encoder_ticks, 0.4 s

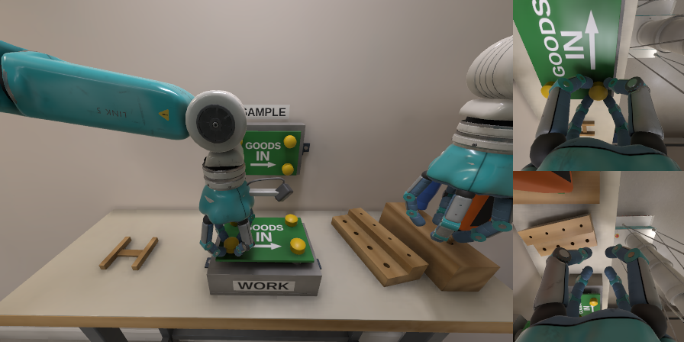R joints 71 71 -83 122 -97 74 112, 372 -283 158, -1 0 -100, -70 72 0, 30, tips 0 -22 123, 22 0 124, 0 22 123, -21 0 123. L joints 74 27 -83 97 -105 79 -50, 391 45 101, 0 -1 -100, -72 -70 0, 26, tips 0 19 122, 20 0 123, 0 -20 123, -19 0 123. Torso joints 570. Base. Head 0 25. Camera 168 0 347, 91 0 -42, 0 -100 0
2856,2858,1108,3438,948,2885,3326,30,0,-22,123,22,0,124,0,22,123,-21,0,123,2886,2350,1107,3152,858,2944,1480,26,0,19,122,20,0,123,0,-20,123,-19,0,123,570,0,0,2048,2048,2332

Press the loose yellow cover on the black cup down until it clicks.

2857,2858,1108,3437,948,2885,3326,31,0,-22,123,22,0,123,0,22,123,-22,0,123,2898,2359,1117,3166,872,2956,1484,22,0,18,123,17,0,124,0,-17,124,-17,0,123,570,0,0,2048,2047,2332
